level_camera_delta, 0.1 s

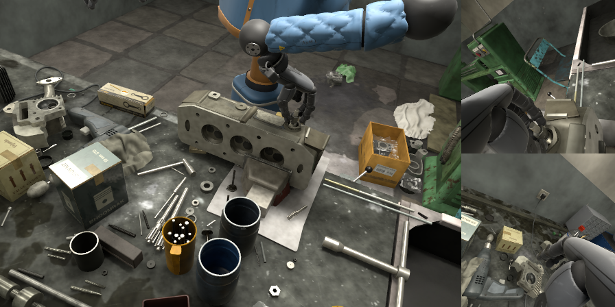R -236 280 801, 0 100 0, -87 0 -49, 96, tips 17 -13 122, 29 106 124, 6 107 125, -18 107 121. L 197 466 653, 7 100 -6, -96 5 -26, 10, tips 14 -33 121, 25 -67 126, 6 -53 122, -14 -43 56. Camera 647, 6 68 73, 100 -9 0

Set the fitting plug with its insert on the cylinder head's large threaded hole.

R500500499 L502501497502454502518t503509502i500500499m500480503r500503507
